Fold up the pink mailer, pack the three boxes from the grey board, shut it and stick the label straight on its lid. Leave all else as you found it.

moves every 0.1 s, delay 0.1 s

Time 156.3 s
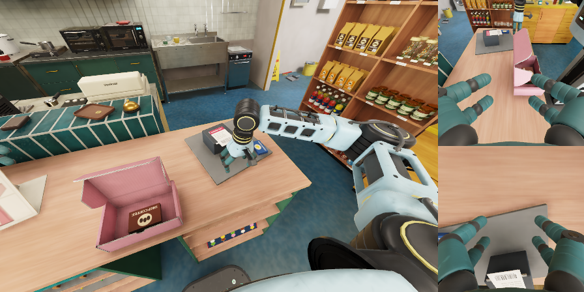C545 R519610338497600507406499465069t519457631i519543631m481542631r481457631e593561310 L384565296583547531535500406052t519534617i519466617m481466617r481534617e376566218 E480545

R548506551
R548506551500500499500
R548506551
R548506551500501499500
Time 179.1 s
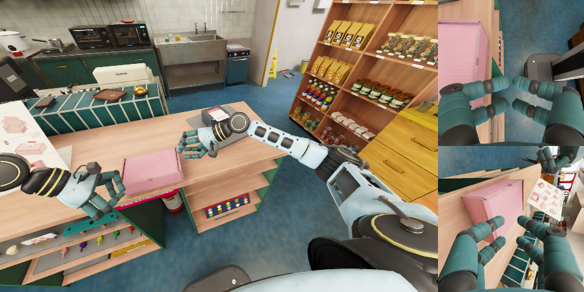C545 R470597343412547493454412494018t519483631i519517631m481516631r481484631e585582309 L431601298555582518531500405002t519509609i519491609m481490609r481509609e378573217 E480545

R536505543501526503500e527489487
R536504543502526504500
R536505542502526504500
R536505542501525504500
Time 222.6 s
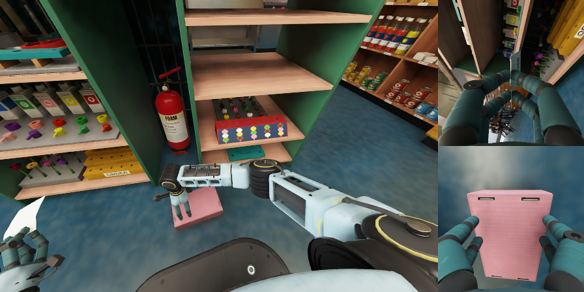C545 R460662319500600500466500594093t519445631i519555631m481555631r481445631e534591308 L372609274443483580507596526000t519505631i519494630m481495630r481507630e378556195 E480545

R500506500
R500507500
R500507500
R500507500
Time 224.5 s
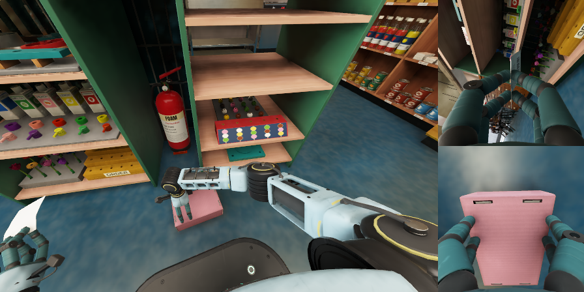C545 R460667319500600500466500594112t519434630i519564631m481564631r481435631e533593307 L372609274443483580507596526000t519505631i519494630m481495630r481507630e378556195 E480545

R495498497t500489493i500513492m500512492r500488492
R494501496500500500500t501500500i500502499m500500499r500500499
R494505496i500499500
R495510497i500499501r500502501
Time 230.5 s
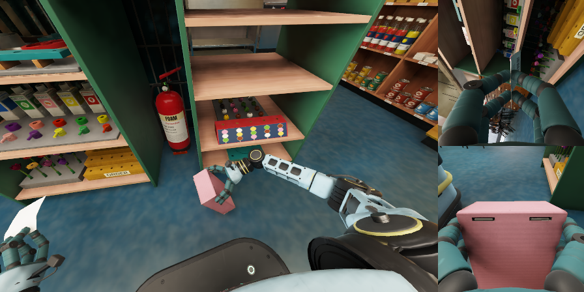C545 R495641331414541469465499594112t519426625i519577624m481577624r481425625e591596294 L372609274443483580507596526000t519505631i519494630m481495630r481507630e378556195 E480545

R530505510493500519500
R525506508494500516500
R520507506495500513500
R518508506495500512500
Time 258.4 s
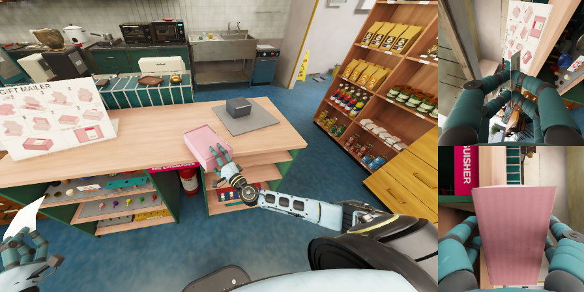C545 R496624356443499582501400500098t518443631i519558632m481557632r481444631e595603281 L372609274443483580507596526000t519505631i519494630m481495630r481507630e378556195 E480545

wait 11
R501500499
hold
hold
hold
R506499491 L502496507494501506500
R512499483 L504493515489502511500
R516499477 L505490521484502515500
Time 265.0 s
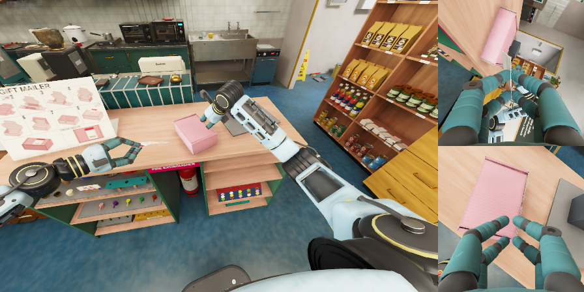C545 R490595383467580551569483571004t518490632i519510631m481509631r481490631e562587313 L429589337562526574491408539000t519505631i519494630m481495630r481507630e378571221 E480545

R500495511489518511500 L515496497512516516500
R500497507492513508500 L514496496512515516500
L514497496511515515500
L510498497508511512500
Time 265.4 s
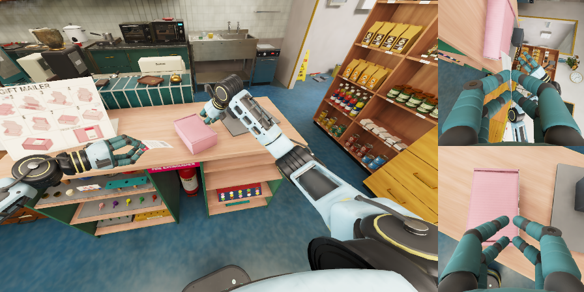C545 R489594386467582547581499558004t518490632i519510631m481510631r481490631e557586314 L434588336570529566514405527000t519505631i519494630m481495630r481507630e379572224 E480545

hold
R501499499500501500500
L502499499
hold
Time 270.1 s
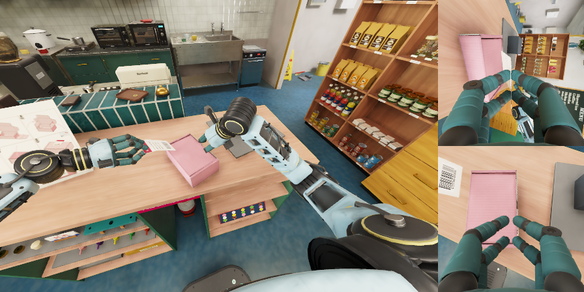C545 R492594347463582544576500565004t518490632i519510631m481510631r481490631e569597305 L436588336572531562524405520000t519505631i519494630m481495630r481507630e379573227 E480545

R493505504 L514503507
R486509508 L528506515499500501500
R487509508 L538508521
R492506505500499500500 L542509523499500502500
L542509523499499502500
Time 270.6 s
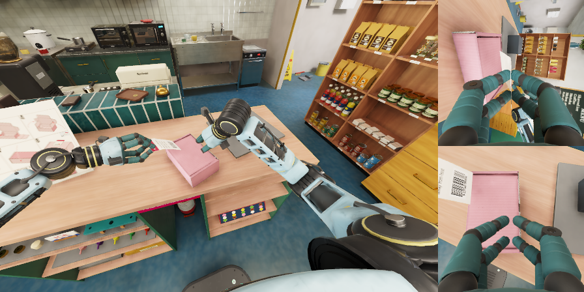C545 R488596349463582544576500565004t518490632i519510631m481510631r481490631e567597306 L442590339572532561524405521000t519505631i519494630m481495630r481507630e381574232 E480545

L541511522
R501499499500500500500 L536513521
L530515520
L520512514t500492497r500485493
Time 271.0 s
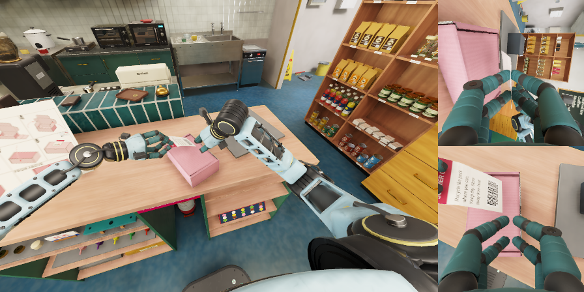C545 R487597349462582543576500565004t518490632i519510631m481510631r481490631e566597306 L455593347571534561526406522000t519505631i519494630m481495630r481507630e385575243 E480545

hold
L504502501500500501500
L501500499
hold
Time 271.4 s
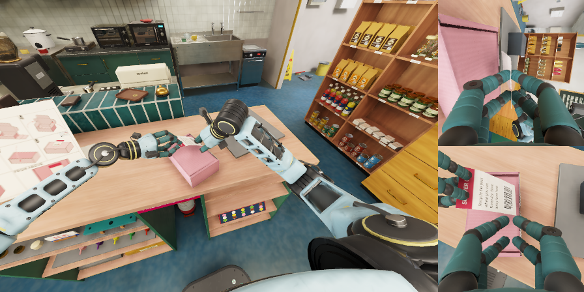C545 R488597349463582543576500565004t518490632i519510631m481510631r481490631e566597306 L459596351571534561526406522000t519505631i519494630m481495630r481506630e388576247 E480545

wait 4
L500499499
hold
hold
R491505510 L499507499499501501500
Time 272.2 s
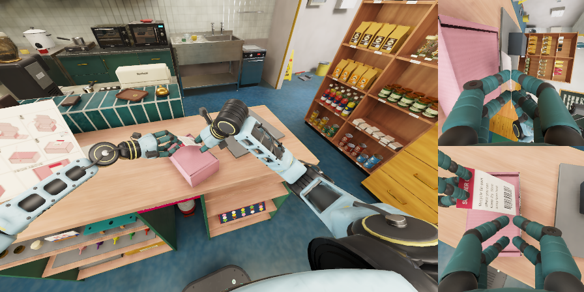C545 R488597349463582543576500565004t518490632i519510631m481510631r481490631e566597306 L459597351571534561526406522000t519505631i519494630m481495630r481506630e388576247 E480545

R482510521 L498516498498502502500
R474514530 L497522498497502503500
R472515532 L497524498496502504500
R479511523 L498520498493502508500
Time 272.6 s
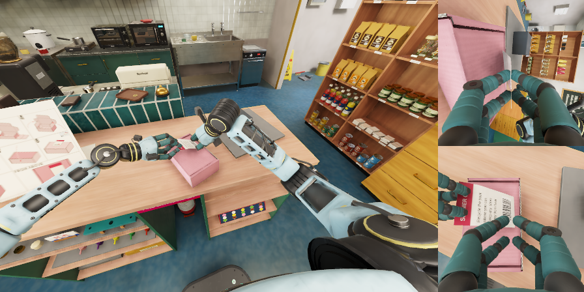C545 R482600356463582543576500565004t518490632i519510631m481510631r481490631e562597307 L459601350571537559529407524000t519505631i519494630m481495630r481506630e389578247 E480545

L499514497490501512500
L500509498488500516500
L500507498487500518500
L501506500486500518500
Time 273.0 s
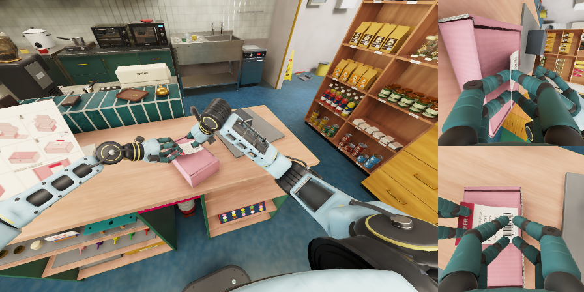C545 R478602360463582543576500565004t518490632i519510631m481510631r481490631e558596308 L458607350567552554540414533000t519505631i519494630m481495630r481506630e389574250 E480545

R499501501 L502505501486500517500
R493505507 L501503501490499513500e510479519
R487510513 L501501501494499508500
R485514515
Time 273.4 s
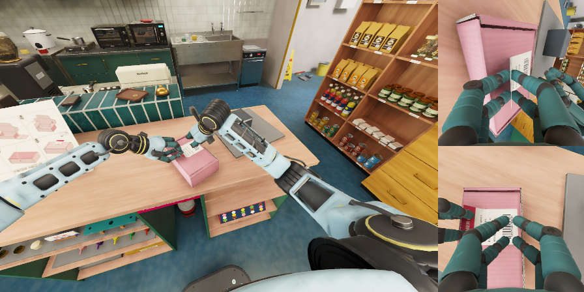C545 R477603362463582543576500565004t518490632i519510631m481510631r481490631e557596308 L458609350556569546553428543000t519505631i519494630m481495630r481506630e392566256 E480545

R487516513
R492515508 L500500499
R496513503
R499511501 Lt500491496i500514493
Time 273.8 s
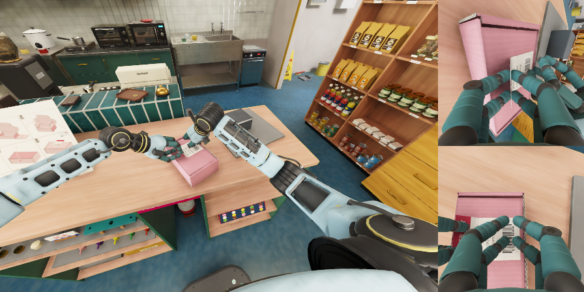C545 R473609366463582543576500565004t518490632i519510631m481510631r481490631e554596308 L458609350555571545555429545000t519505631i519494630m481495630r481506630e393564258 E480545

R500509500
R501509500r500499501
hold
Rr500498502
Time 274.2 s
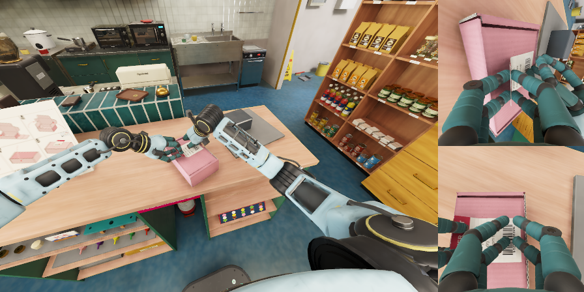C545 R472609366462582544576500565004t518490632i519510631m481510631r481491630e554596308 L458609351555571545555429545000t519505631i519494630m481495631r481506630e393565259 E480545

Rm500501501
hold
Rr500497503
Lt500493497i500511495m500511495r500489495
Rr500496503 L501498499t500498499i500504498m500504498r500496498
L501497499t500501500i500499500m500499500r500501500
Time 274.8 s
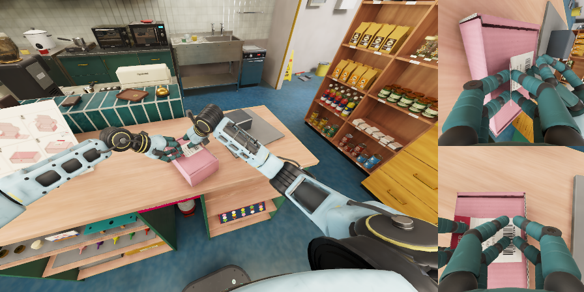C545 R472609366462582543576500565004t518490632i519510631m481510631r481492630e554596309 L458609351555571545555429545000t519505631i519494630m481495631r481506630e393565259 E480545

Rr500495503 L501496499t500503500i500497500m500497500r500503500
L501496499t500505500i500495500m500495500r500505500
Rr500494503 L501495499t500518499i500483499m500483499r500517500
L501495499t500522500i500473500m500469498r500527501
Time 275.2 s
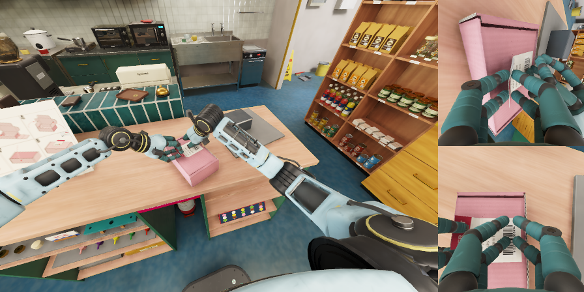C545 R472609366462582543576500565004t518490632i519510631m481510631r481492630e554596308 L458608351555571545555429545005t519510631i519489631m481489632r481510630e393564259 E480545

Rm500501501 L500495499t500524500i500475500m500467496r500524500
Rr500494503 L499496499m500470495
R500500500500500500500r500496503 L498503499i500485500m500473496r500509500
R499501501 Li500487501m500476497r500508501
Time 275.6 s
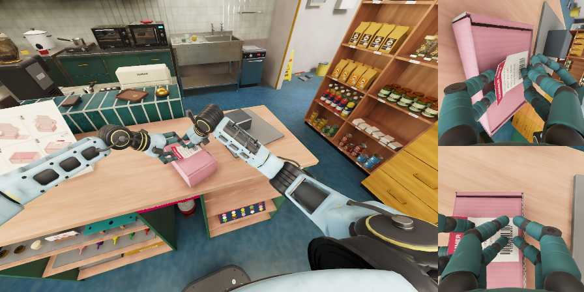C545 R472609366461582543575501566004t518490632i519510631m481511632r481487632e553596309 L458607351555570546554429544049t519535631i519470630m481469629r481531631e392564259 E480545

Rm500499499r500500501 Li500487501m500478498r500507501
Rr500501501 Li500486501m500477499r500505500
Rr500502500 Li500485500
Rr500503500 L498507499i500484500m500477500r500500499
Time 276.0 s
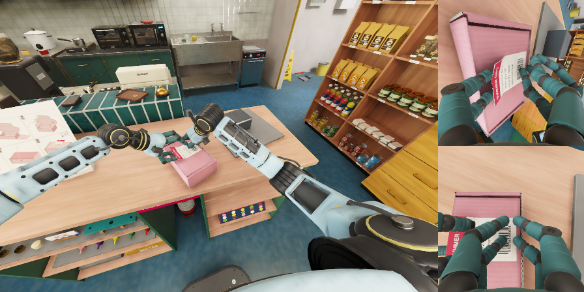C545 R472609366461582543575502566004t518490632i519510631m481510631r481486633e553596309 L458606351555570545554429545053t519537631i519467630m481465628r481539631e392564259 E480545

L497506498i500483500r500498500
R498504500r500503499 L496504498i500482500m500476500
R498505500r500504499 L496502497i500481500m500476500r500498500
R498506500 L496500497i500481500m500476501
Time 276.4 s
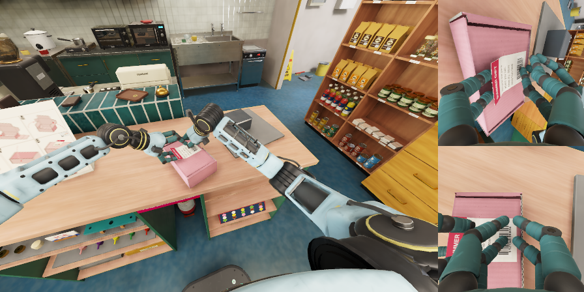C545 R472609366461582543575502566004t518490632i519510631m481510631r481488632e553596308 L458605351555570545554429545056t519537631i519465631m481463629r481538631e392563259 E480545

R498506500r500503498 L494500496i500481499m500477500r500499500
R499506500r500503499 L492502495i500483499m500478500
L491503493m500480499
L490504492i500487499m500482499
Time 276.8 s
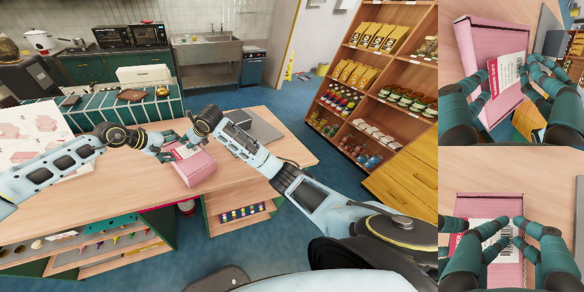C545 R471609366461582543575502566004t518490632i519510631m481510631r481490631e553597308 L457604350555570545554429545062t519537631i519458631m481459632r481537631e391563258 E480545

L489505491i500489499
R501505501 L489502491i500506500m500499499
L489499490i500513501m500514500
Rr500500501 L488498489i500513501m500517500
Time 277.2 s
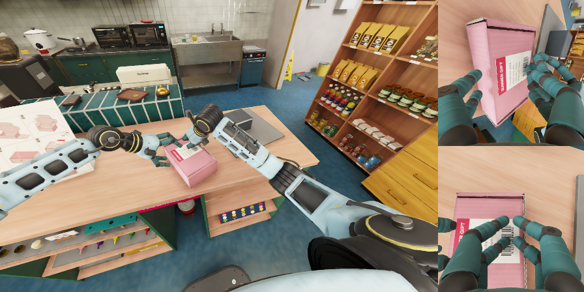C545 R472609366461582543575501566004t518490632i519510631m481510631r481491630e553597308 L453605347555571545555429545066t519537631i519455631m481450631r481537631e389563254 E480545

L490499491m500512500
Rr500499501 L493499494i500504500m500507500
hold
hold
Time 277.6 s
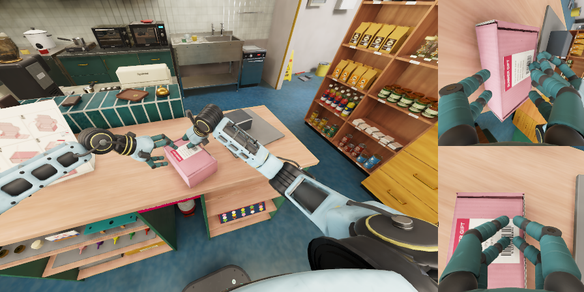C545 R472609366461582543575501566004t518490632i519510631m481510631r481491630e553597308 L451605344555571545555429545059t519537631i519462631m481462631r481537631e387563252 E480545

Rr500498501
hold
hold
Rr500498502
Rm500501501
L501501501
hold
hold
Rr500497502
Rm500501500
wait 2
R501494502494500495500 L493495490501500499500t500509500i500492500m500491500r500509500
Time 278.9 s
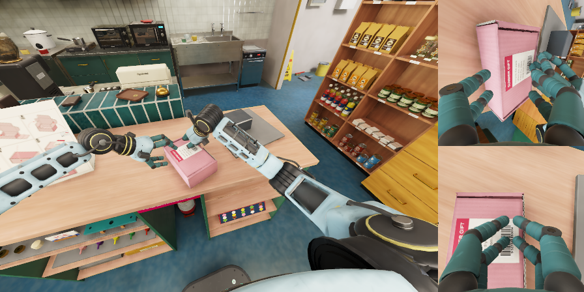C545 R472609366461582543575501566004t518490632i519510631m481510631r481491631e553597308 L450605345555571545555429545059t519537631i519462631m481463631r481537631e387563251 E480545

R500486502489500490500 L485490480502500497500
R499485500485500487500 L478486472503500496500m500493500
R499490496484500486500r500501499 L476484467504500495500t500504500i500494500m500495500r500505500
R500497494484500486500 L479482465505500494500t500506500i500493500m500493500r500507500
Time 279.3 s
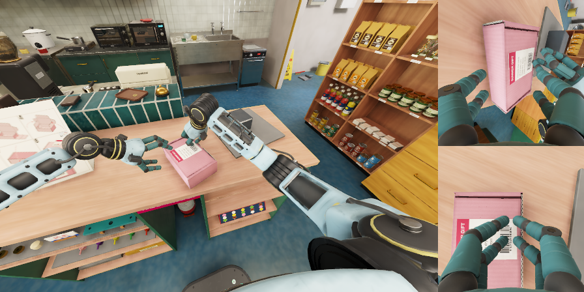C545 R472606365472591530576502565004t518490632i519510631m481511631r481488632e546589311 L445601337557567547552426543075t519546631i519455631m481455631r481546631e382563241 E480545

R500502495483501486500 L484481465505500494500
R500504496483501487500 L488481466505500493500
R500505496483501487500 L490482467505500493500
R500505496484500487500 L491481467505501493500
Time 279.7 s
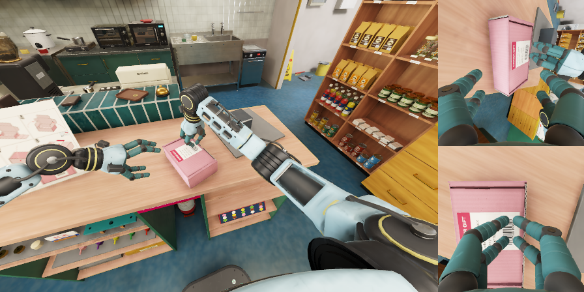C545 R472607364485598515576502565004t518490632i519510631m481511631r481489631e539583314 L440596328561561551547421539085t519551631i519449631m481449631r481551631e378562231 E480545

R500506495485500488500 L492482468505501493500
R500508496489500491500 L494486476
R501512497
R502515499 L500497494501500499500
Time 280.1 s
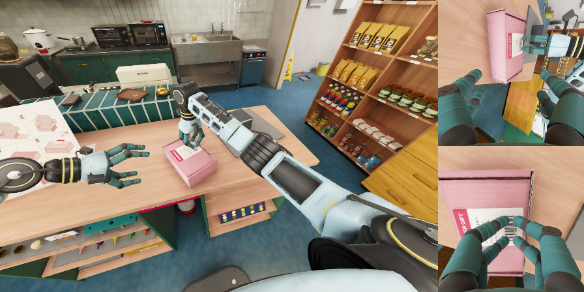C545 R472610363497600499577503564004t518490632i519510631m481511631r481489631e530575314 L438591319565554553542416535086t519551631i519449631m481449631r481551631e376561218 E480545

R502516500 L502499498
R502512499
R502510500t500499500
R502501500m500499500
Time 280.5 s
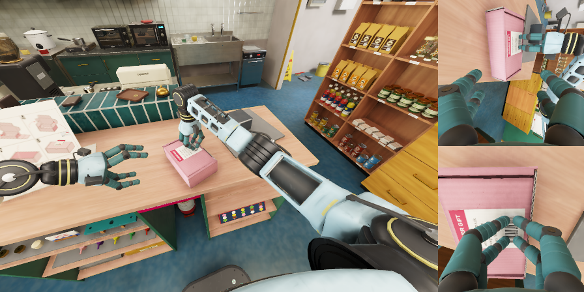C545 R471612364497600499577503564003t518491631i519510631m481511631r481490631e528574315 L437591318565554554541416534086t519551631i519449631m481449631r481551631e376561217 E480545

R500492498
R488490488t500498501
R476490478
R477498477t500499500
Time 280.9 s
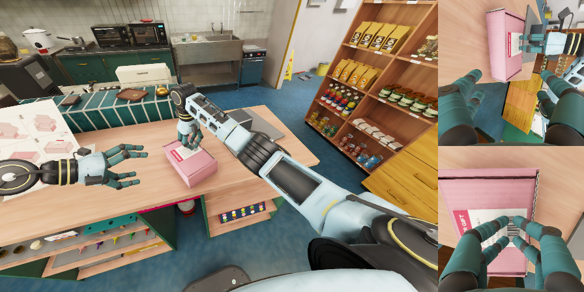C545 R470610361498600498577503564005t518489631i519510631m481510631r481489631e527574313 L438591318565554554541416535086t519551631i519449631m481449631r481551631e376561216 E480545

R486506484t500501500
R495513493
R500516498
R502513500
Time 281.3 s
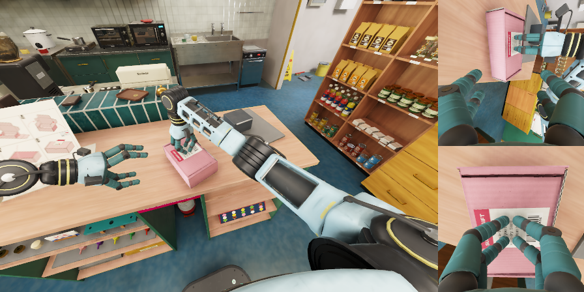C545 R465611357498600498577503564003t518491631i519510631m481510631r481490631e524575312 L438591318565554554541416534086t519551631i519449631m481449631r481551631e376561217 E480545

R502511501500500500500t500499500
R502502501502500502500
R501493501505501504500t500498501m500500501e513508503
R497489506511501509500
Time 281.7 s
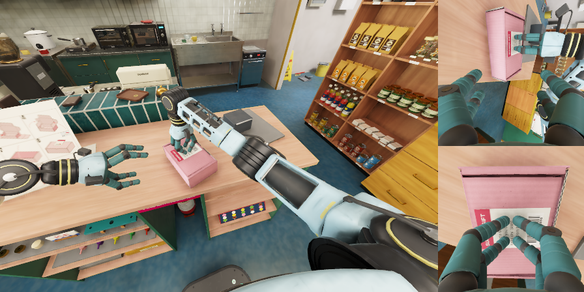C545 R464611357497600499577503564004t518491631i519510631m481510630r481490630e524575312 L437591318565554554541416534086t519551631i519449631m481449631r481551631e376561217 E480545

R493488510515500512500r500499501
R494495508513500510500
R497505504t500501500
R499512502503500503500r500501500
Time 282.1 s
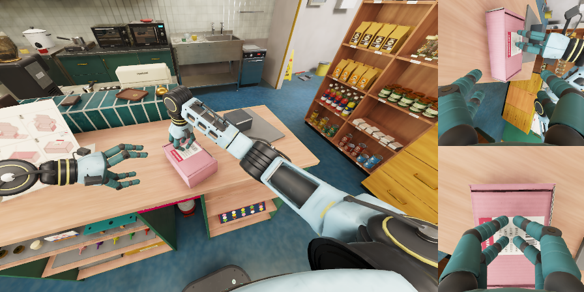C545 R462609359486598513577502564005t518489632i519510631m481510631r481489631e530579312 L438590318565554554541416534086t519551631i519449631m481449631r481551631e376560216 E480545

R500515501
R501513500
R501511501
R501502501497500498500m500499500
